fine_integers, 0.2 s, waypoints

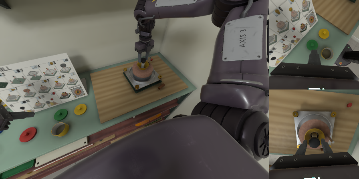R 556 -324 1057, 0 0 -100, 11 -99 0, 49. L 482 341 1016, 25 -43 -87, -87 -50 0, 0. Base. Head -27 54. Camera 120 -33 1436, 51 -27 -82, -46 -89 0
55648,-32398,105685,-31346,-1719,8,4946,48176,34103,101597,24349,-14048,6539,0,0,0,0,-4759,9509

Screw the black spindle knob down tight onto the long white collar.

55616,-32432,105666,-30731,-6454,43,2946,48193,34089,101609,24347,-14046,6544,2,-12,11,5,-4728,9508
